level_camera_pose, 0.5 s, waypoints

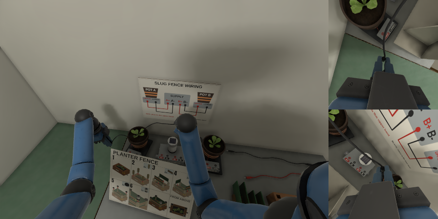R 95 599 484, 6 82 57, 57 -49 66, 11. L -310 704 462, 25 97 2, 8 0 -100, 11. Base. Camera 1731, 0 69 72, 100 0 0
R524650371506582557557451566011 L422676366525597502508500400011 B500500500

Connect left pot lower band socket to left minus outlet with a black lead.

R522667360487587547557467576000 L449692367561579507510501401000
